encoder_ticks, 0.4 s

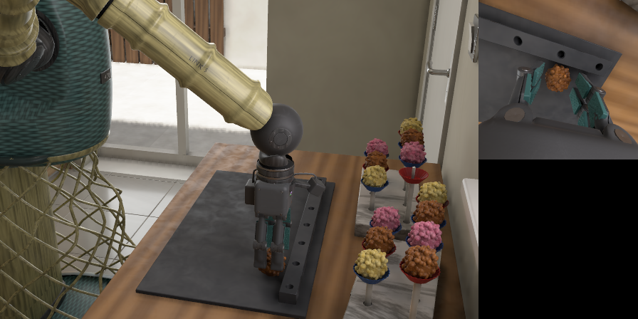R joints 138 44 9 99 -54 -49 19, 719 -493 58, 0 1 -100, -3 -100 -1, 59. Torso joints 603. Base. Camera 842 -1386 627, -18 90 -40, 98 20 0
3617,2545,2154,3174,1434,1488,2260,59,603,0,0,2048

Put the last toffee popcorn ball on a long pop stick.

3602,2542,2153,3174,1432,1505,2263,59,603,0,0,2048
